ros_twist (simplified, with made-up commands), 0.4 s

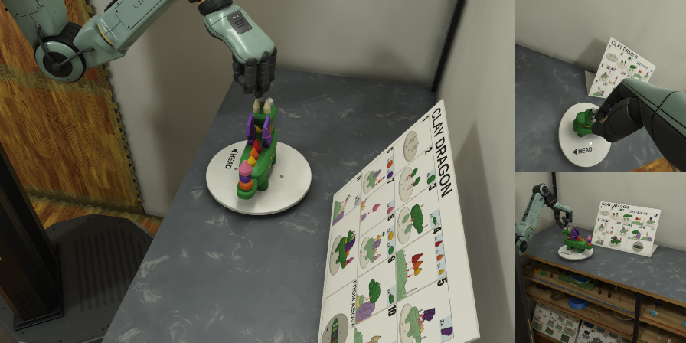R 508 -250 189, 1 0 -100, 45 -89 1, 0, tips 19 42 148, 22 66 149, 8 53 90, -13 48 79. Base. Camera 251 -992 715, 24 68 -69, 94 -34 -1

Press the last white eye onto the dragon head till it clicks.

twist: {linear: {x: 0.005, y: -0.002, z: 0.016}, angular: {x: 0.00, y: 0.00, z: 0.00}}
gripper: {position: 0.001}
thumb: {thumb_x: 0.000, thumb_y: 0.000, thumb_z: 0.000}
index: {index_x: -0.001, index_y: 0.005, index_z: 0.000}
middle: {middle_x: 0.000, middle_y: 0.000, middle_z: 0.000}
ring: {ring_x: 0.000, ring_y: 0.000, ring_z: 0.000}
cmd_vel: {linear: {x: 0.000, y: 0.000}, angular: {z: 0.000}}
